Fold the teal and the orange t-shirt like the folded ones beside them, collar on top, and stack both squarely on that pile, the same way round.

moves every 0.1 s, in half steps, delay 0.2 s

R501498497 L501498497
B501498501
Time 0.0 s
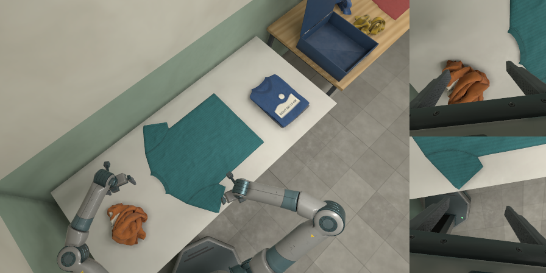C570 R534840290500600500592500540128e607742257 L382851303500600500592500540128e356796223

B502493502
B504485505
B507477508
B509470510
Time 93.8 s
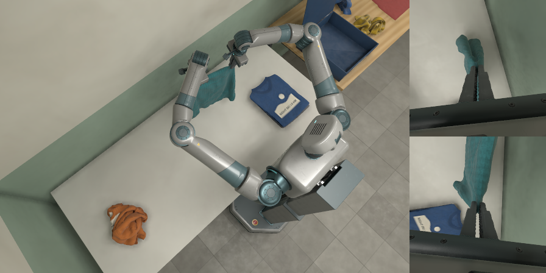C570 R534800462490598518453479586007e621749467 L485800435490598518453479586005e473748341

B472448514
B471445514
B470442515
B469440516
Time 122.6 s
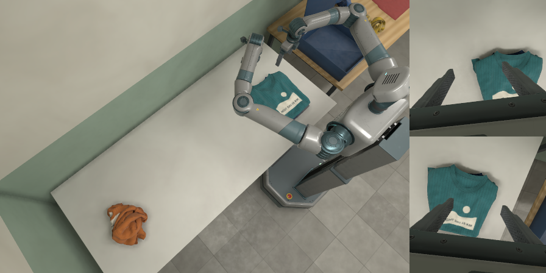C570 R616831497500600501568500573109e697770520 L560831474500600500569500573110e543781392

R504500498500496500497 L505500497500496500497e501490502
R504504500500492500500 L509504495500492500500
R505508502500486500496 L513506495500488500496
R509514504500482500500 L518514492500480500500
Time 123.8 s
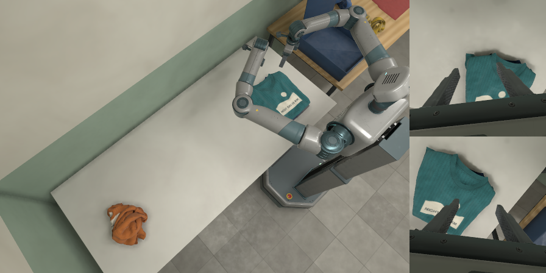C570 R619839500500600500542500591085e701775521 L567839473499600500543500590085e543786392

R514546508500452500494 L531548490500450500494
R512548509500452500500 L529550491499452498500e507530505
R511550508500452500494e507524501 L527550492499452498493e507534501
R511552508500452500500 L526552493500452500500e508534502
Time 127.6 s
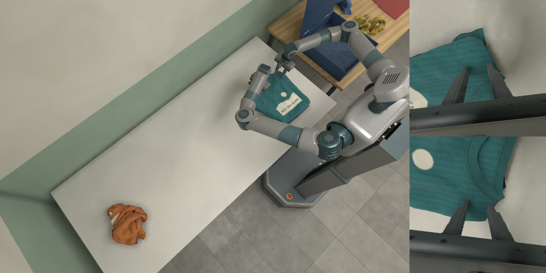C570 R625889506500600500433500574043e707800520 L582889469500600500433500575043e551818389

R501516497 L499516498
L501510497
L501504497
L501502497
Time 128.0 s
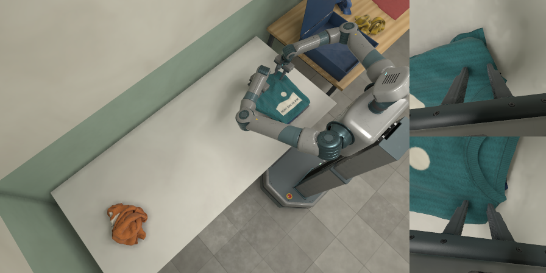C570 R625892505500600500433500574043e706802519 L582893469500600500433500575043e552820389

R499500498 L501502497
R499502498 L501504497
L501504497
L500504500
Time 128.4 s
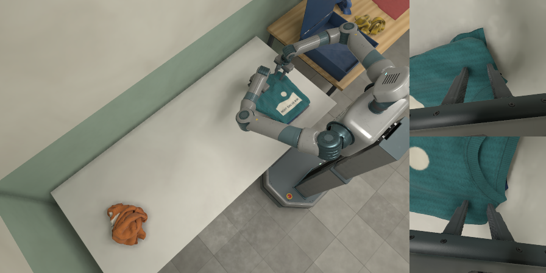C570 R625893505500600500433500574043e706802519 L582893469500600500433500575043e552821389

hold
hold
L501500497
hold
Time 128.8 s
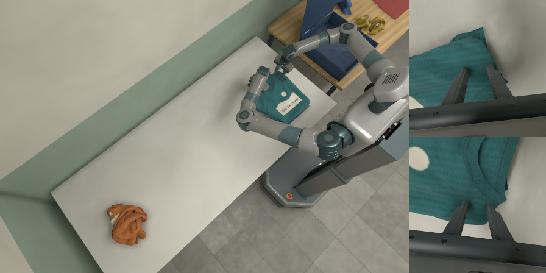C570 R625893505500600500433500574043e706802519 L582894469500600500433500575043e553821389

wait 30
R501500497
R501502497 L499502498
hold
L501504497
R502502499
hold
R500504500
R501502497500500500494 L501502497501500502494
L501504497
R503502494501500502492 L503504496501498502495
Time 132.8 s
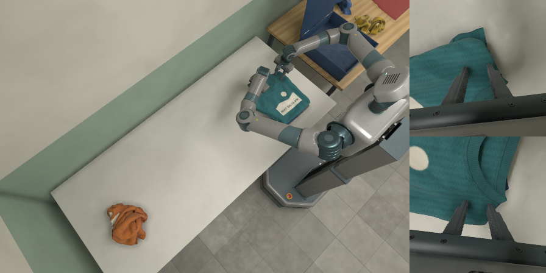C570 R625893505500600500433500574043e706803519 L582894469500600500433500575043e553821389

R503502494 L503504494
R505504493503500501497 L505502493500500500494
R506504494 L505504493
R506502494500500500493 L505504493500500500495
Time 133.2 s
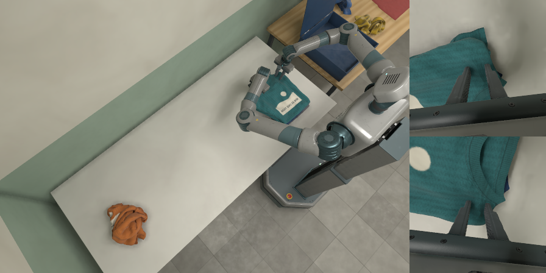C570 R625894505500600500433500574031e706803519 L582895468500600500433500574033e553822389

R507502492 L507504492
R507504492500500500495 L507504492500500500494
R507504492 L507504492
R508504493500500500494 L506504490500500500495
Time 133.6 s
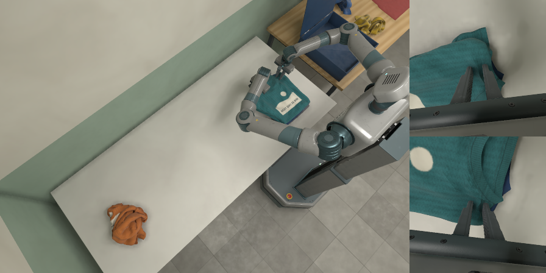C570 R626894504500600500433500574022e707803519 L583895468500600500433500574023e553822389

R509504491 L506504490
R509504491499500498493 L506504490500500500494
R510504490499500498493 L508504489500500500494
R510504490 L509504488
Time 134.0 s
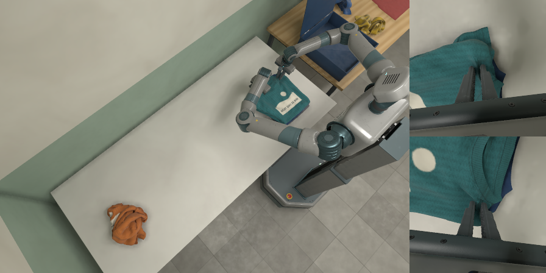C570 R627894503499600500433499574014e708803519 L584895467500600500433500574013e553822388

R511504491
R510506492
L505504493
R506504494
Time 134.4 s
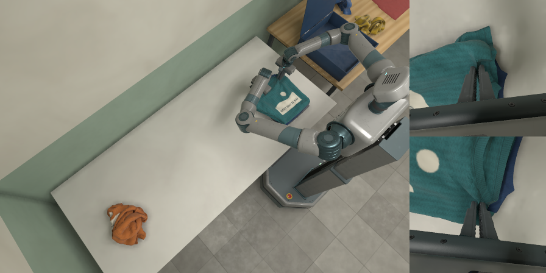C570 R628894502500600500433500574007e708803519 L585895466500600500433500574007e552823387

hold
R505504497
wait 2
R505498497 L502500495
R505492497 L502492495
R505480497 L503480494
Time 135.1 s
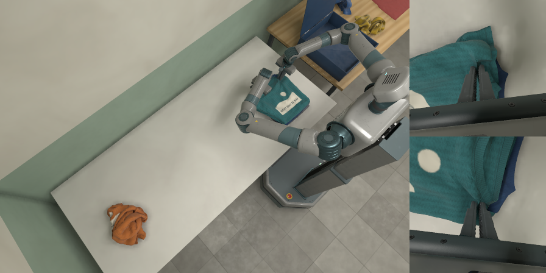C570 R628894502500600500433500574007e708803519 L585895466500600500433500574007e552823387

R504464498 L504464495
R503446496 L503444496
R503430496500502500500 L503430496
R503414496 L502414495500502500500
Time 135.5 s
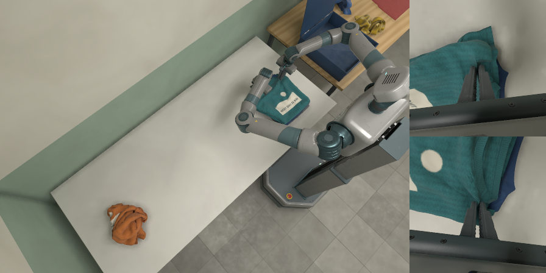C570 R628892502500600500433500574007e709802519 L585893465500600500433500574007e552822387

R504404495502504499500 L502402495e483450511
R503396494503506501500 L502396495501504502500
R504394491503508501500 L500392496502506504500
R504394491504508503500e505440509 L499394494502508504500
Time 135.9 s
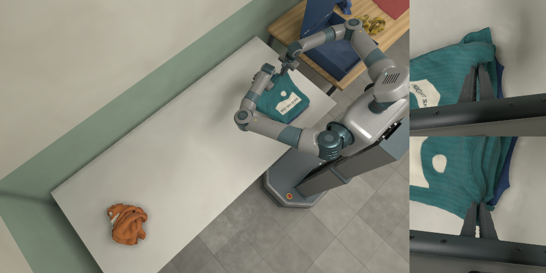C570 R629879502500600500434500575007e710796521 L586880465500600500433500575007e549816388

R505394488504508503500 L499394494502510504500
R505396488504508503500 L499394494502510504500
R504396486502510504500 L501394493504510503500e491440512
R506398485501510502500 L499396494504510503500e485426506
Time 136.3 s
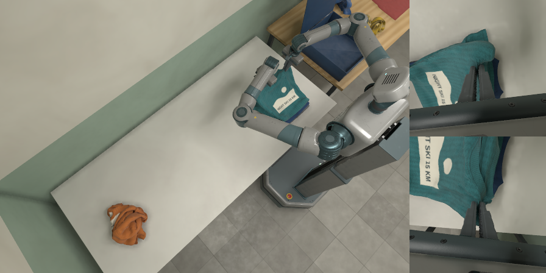C570 R629862500498600502437497578007e712787522 L586863464498600502436498577007e547807389

R505400484504510503500 L498398492504510503500e485410506
R505402481504508503500 L498402492502510504500e483400502
R505406481504508503500 L495404491502510504500e487396501
R505414481503508501500 L495412491502508504500e490410499
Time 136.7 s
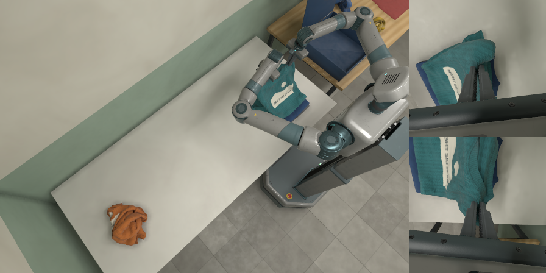C570 R630845499496600504441495581007e713777523 L585846464497600504441495581007e544796390

R505424484501508502500 L495422491502508504500e490414494
R503438485501506502500 L496438493e493426492
R502452487501506502500 L497450495501504502500e498438496
R503464489 L498464496501504502500
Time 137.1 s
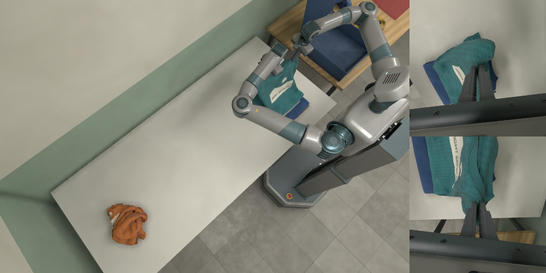C570 R631831496495600506445493583007e713769523 L585831463495600505445493583007e542780390

R502476492 L500476496
hold
L501492497
L501496497
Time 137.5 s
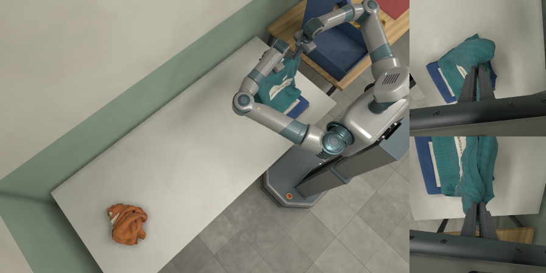C570 R631825495494600506447492585007e713766522 L584825462494600506447492584007e541772389

hold
hold
hold
R501492497e496498500 L501492497e500498500
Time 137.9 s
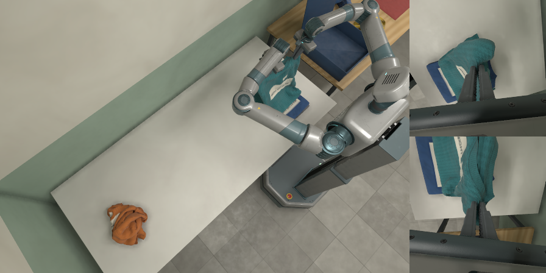C570 R631824494494600506448492585007e713765522 L584824462494600506447492585007e541772389

R501480497e496486500 L501480497e500486500
R501464497e496468500 L501464497e500470500
R503448496e497452499 L501448497e500454500
R503436496e497446499 L501436497e501446502
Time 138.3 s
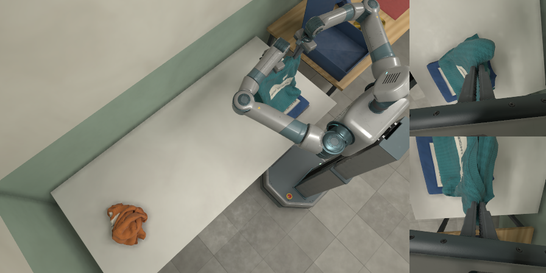C570 R631823494494600506448492585007e712765522 L584823462494600506447492585007e541771389

R503434496e497446499 L501434497e501444502
R501440497e496448500 L501440497e501448502
R501442497e496448500 L501442497e501446502
R501440497e496446500 L501442497e500446500
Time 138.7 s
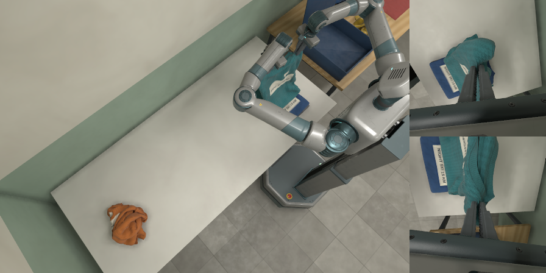C570 R631814494494600506448492585007e713756522 L584814462494600506447492585007e542762389

R501440497e496444500 L501442497e500444500
R501440497e497444499 L503440496e499444503
R501442497e497444499 L502442495e500446500
R501450497e497452499 L501448497e499454503
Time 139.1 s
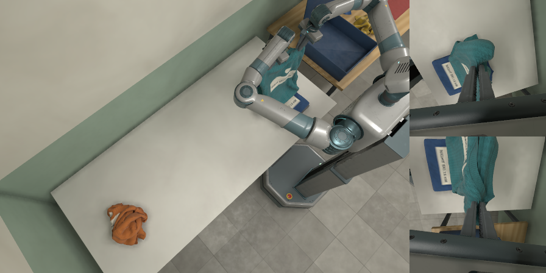C570 R631803494494600506448492585007e712747522 L584804462494600506447492585007e542753389

R502450499e496454500 L501448497e500454500
R501450497e496452500 L501450497e500452500
R501454497e498454501 L501456497e500454500
R503468496e498468501 L500470496e500468500
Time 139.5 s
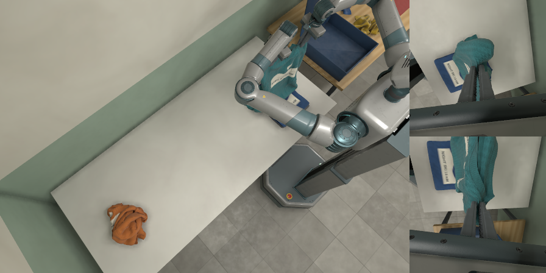C570 R631796494494600506448492585007e712738522 L584796462494600506447492585007e542745389

hold
L501492497
hold
hold
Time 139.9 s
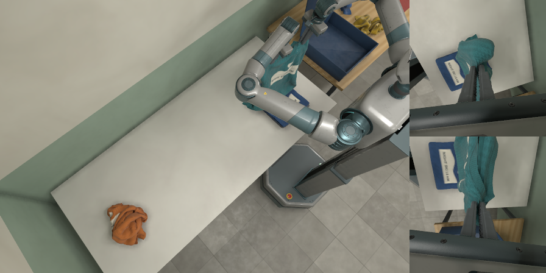C570 R631791494494600506448492585007e713732522 L584791462494600506447492585007e541738389

hold
R501496497
hold
hold
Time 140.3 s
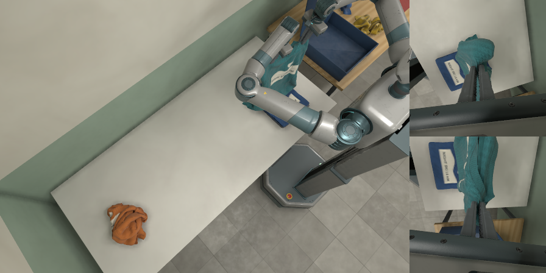C570 R631790494494600506448492585007e713732522 L584791462494600506447492585007e541738389

R502494495502502499500 L499494498500502500500
R502492495 L497490499
R504484491501506502500 L496484502501506502500
R505478488501508502500 L495478503501508502500
R506470483502512504500 L494470506504512503500
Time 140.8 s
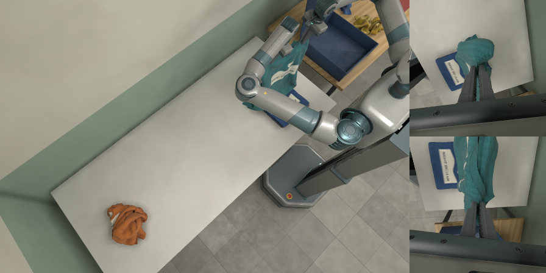C570 R631790494495600506448492585007e712732522 L584790463494600506448492585007e541738389

R509464479504514503500 L491462509504514503500
R509456475505516504500 L491454512503518505500
R510448472505520504500 L488448516503520505500
R509442467503524505500 L487442518503524505500e508450502
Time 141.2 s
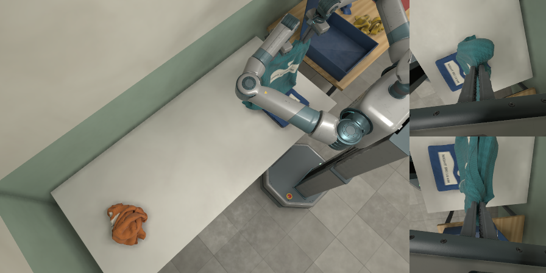C570 R632786492494599508453490588007e713729522 L583786464494599508453490588007e542736389

R510438465503526505500 L486438519506526506500e508438498
R508432461504530507500 L485432522507530508500e508440498
R508428457504532507500 L487428521505532509500e511450503
R505428456505534509500 L488426525505536509500e513458507
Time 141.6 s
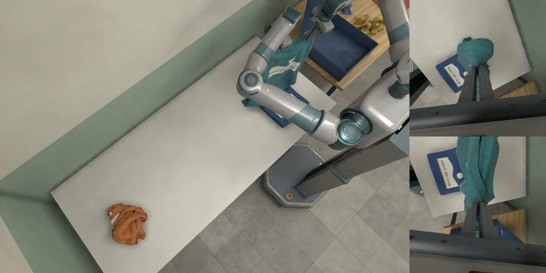C570 R633778488492599511465487593007e712724521 L581778467492599510465487593007e543728389

R503430455505536509500 L489428526505536509500
R503432455505538509500 L491432525506536511500
R500436454505536509500 L494436526506536511500
R500438454505536509500 L496438525506536511500
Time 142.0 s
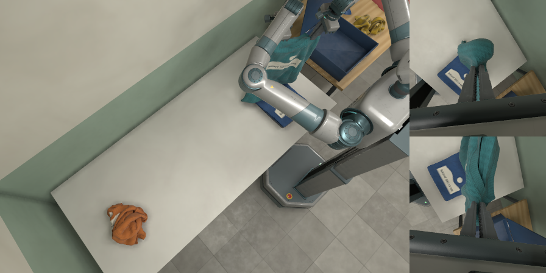C570 R634766481489598515483483597007e710714519 L579766471490598515483484597007e545720390

R497442454505536509500 L497440527506536511500
R495444455505536509500 L498444526506536511500
R493448454505536509500e473438467 L501448527506536511500
R491452455503536510500e480426459 L503454526506536511500
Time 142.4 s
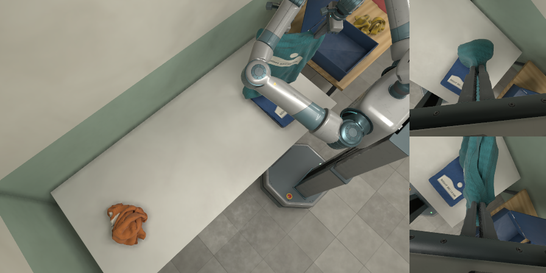C570 R634757474488597520505480598007e705704515 L578757476488597520504481598007e547716391

R488456454504536511500e484420454 L506456527507536512500
R487460457504536511500e483424452 L507458526507536512500
R487464455506536511500e473438455 L509462525507536512500
R486466458506536511500 L511466524506536511500
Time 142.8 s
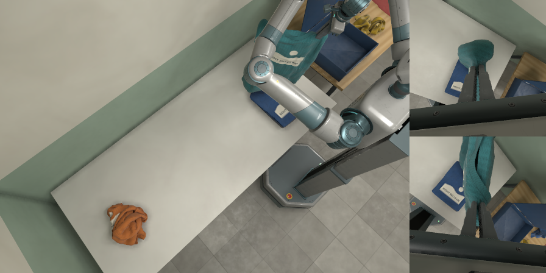C570 R632749468487596525525479594007e702693508 L577749481487596525525479594006e549712393

R483470457504536511500 L511470524504536511500
R480474459504534511500 L514474525505536513500
R479478461504534511500 L514478522507534512500
R481482465504532511500 L517482518506532511500
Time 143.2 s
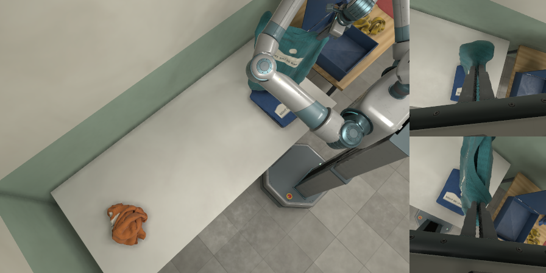C570 R630744462487594530543478588007e697682500 L579744485487595530543478588006e551710395

R482486467506530511500 L518484515506530511500
R482488471506526511500 L517488514506526511500
R484492475505524509500 L516490512505522509500
R486494478502520508500 L514494508504520507500
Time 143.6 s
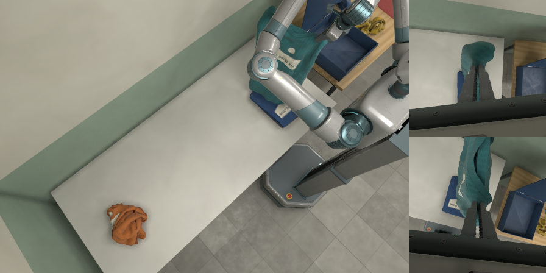C570 R626741456487593535560479577007e692676493 L581741489487593535560479577006e552709396

R488496482501516506500 L512496509503518505500e502498504
R491496484501514506500 L511496508503514505500
R493496488503510505500 L509496504503512505500
R496496489502508504500 L508496502
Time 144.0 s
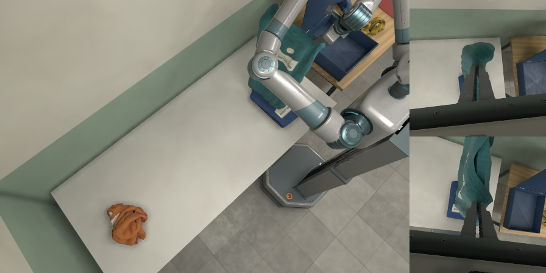C570 R623740452488591539571481567007e688673488 L583740491488591539571481567006e552709396

L506498499501506502500
R500498496 L504498500
hold
hold
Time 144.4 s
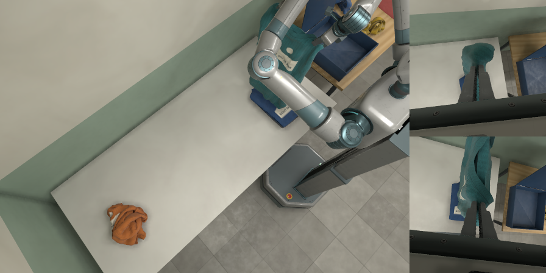C570 R622740450488591540575482564007e686671486 L584739492488591540575482564006e552709396

hold
hold
hold
hold
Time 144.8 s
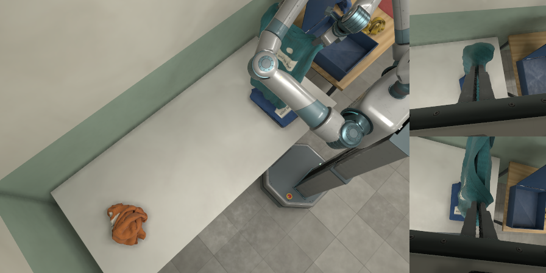C570 R622740450488591540575482563007e686671486 L584740492488591540576482563006e552709396

hold
R505498497 L504496498
hold
hold
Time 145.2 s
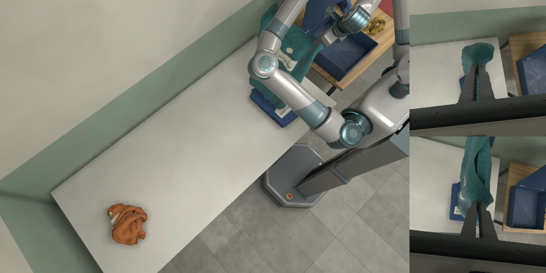C570 R622740450488591540575482563007e686671486 L584740492488591540576482563006e553709396

hold
hold
hold
hold
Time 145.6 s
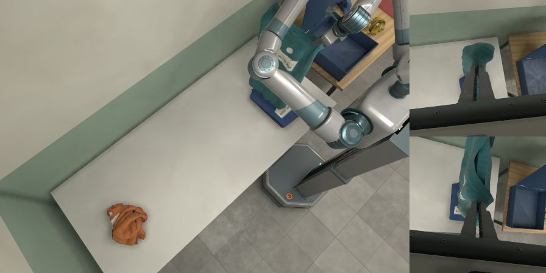C570 R622740450488591540575482563007e686671486 L584739492488591540576482563006e553709396

R501498497500502500500
hold
hold
hold
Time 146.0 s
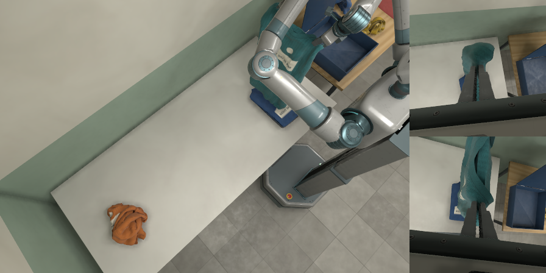C570 R622740450488591540575482563007e686671486 L584739492488591540576482563006e553709396

hold
hold
hold
hold
hold
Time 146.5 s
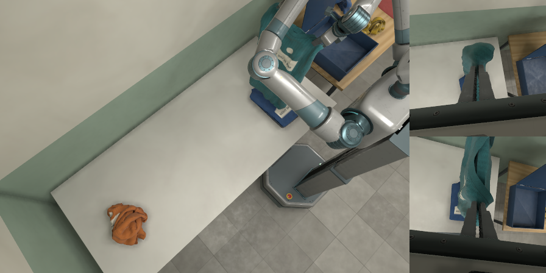C570 R622740450488591540576482563007e685671486 L584739492488591540576482563006e553709396

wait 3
B500504500
B501513500
B503525501
B504535501
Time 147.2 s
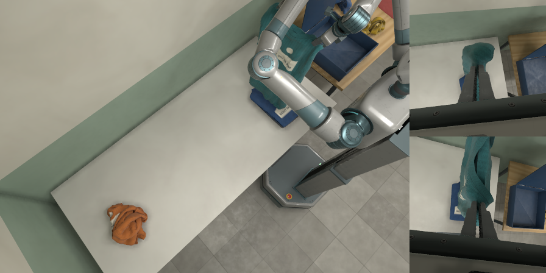C570 R622740450488591540576482563007e685671485 L584739492488591540576482563006e552709396

R488498486 B504544501
R491498489502500499500 B505552502
B506558502
B506561501
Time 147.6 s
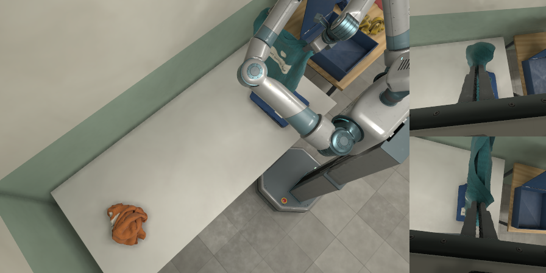C570 R607740440488591540576482563007e673671477 L569740482488591540575482563006e540709387

B506562501
B506562502
B506560502
B506555502
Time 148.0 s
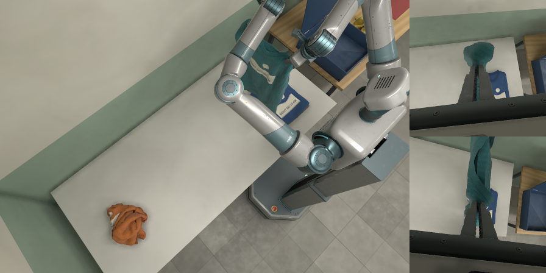C570 R585740423488591540575482563007e651671461 L547739465488591540575482563006e519709371

B505549502
B504542501
L511498503 B503533501
B502522501
